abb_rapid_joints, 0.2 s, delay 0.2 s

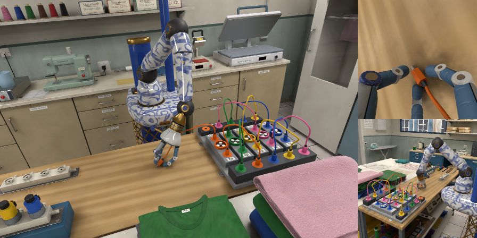R joints -32 43 -21 119 -52 28 -56, 489 -44 22, 19 -55 -81, -44 69 -57, 31, tips 0 -24 146, 21 12 147, -20 11 146. Torso joints 585. Base. Camera 1201 -126 612, -85 21 -48, 28 96 -7
MoveAbsJ [-31.9,42.8,-21.0,119.2,-52.0,27.9,-55.8], vmax, fine, tool0;
g_MoveTo 31.1;
Set_thumb [0.0,-23.7,146.5];
Set_index [20.6,11.7,146.5];
Set_middle [-20.3,11.4,146.2];
Set_torso [584.7];
Set_base [0.0,0.0,0.0];

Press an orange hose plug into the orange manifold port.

MoveAbsJ [-38.1,43.9,-27.5,122.7,-57.1,21.7,-45.6], vmax, fine, tool0;
g_MoveTo 14.1;
Set_thumb [0.0,-13.9,142.5];
Set_index [8.5,4.6,140.6];
Set_middle [-8.8,5.2,140.7];
Set_base [0.0,0.1,0.0];
